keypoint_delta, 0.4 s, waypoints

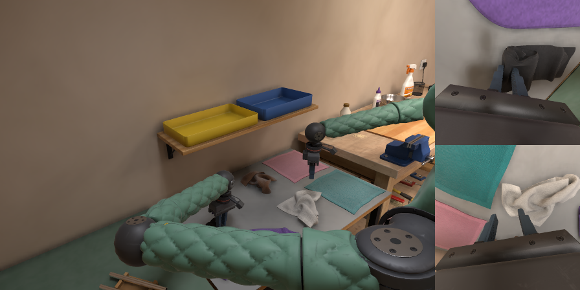R 394 723 1142, 0 100 0, -26 0 -97, 44. L -38 832 948, -11 99 -9, -74 -15 -65, 19. Camera 856, -3 43 90, 100 6 0

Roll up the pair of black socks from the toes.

R500500500499499500499500500 L494505493512504511496499498
